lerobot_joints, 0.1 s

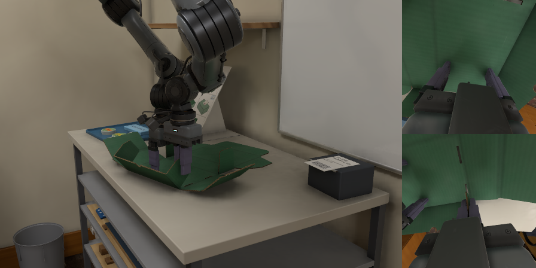R joints 15 33 -64 95 -59 -57 110, 252 -138 54, -1 0 -100, 15 -99 0, 8. L joints 50 2 -118 69 -49 -27 75, 292 1 15, 0 1 -100, -99 -15 0, 84. Torso joints 707. Base. Camera -342 -995 422, 59 77 -25, 79 -61 -1
{"right_j1.pos": 14.5, "right_j2.pos": 32.9, "right_j3.pos": -63.8, "right_j4.pos": 95.1, "right_j5.pos": -58.5, "right_j6.pos": -57.2, "right_j7.pos": 110.5, "right_grip.pos": 8, "left_j1.pos": 50.4, "left_j2.pos": 2.3, "left_j3.pos": -117.6, "left_j4.pos": 69.0, "left_j5.pos": -49.4, "left_j6.pos": -27.4, "left_j7.pos": 75.2, "left_grip.pos": 89, "t1.pos": 707.0, "forward.pos": 0.0, "left.pos": 0.0, "turn_left.pos": 0.0}

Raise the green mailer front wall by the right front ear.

{"right_j1.pos": 16.3, "right_j2.pos": 31.0, "right_j3.pos": -63.9, "right_j4.pos": 90.3, "right_j5.pos": -56.2, "right_j6.pos": -55.1, "right_j7.pos": 107.3, "right_grip.pos": 6, "left_j1.pos": 49.4, "left_j2.pos": 1.6, "left_j3.pos": -118.4, "left_j4.pos": 66.9, "left_j5.pos": -48.0, "left_j6.pos": -27.0, "left_j7.pos": 74.0, "left_grip.pos": 89, "t1.pos": 705.2, "forward.pos": 0.0, "left.pos": 0.1, "turn_left.pos": 0.0}
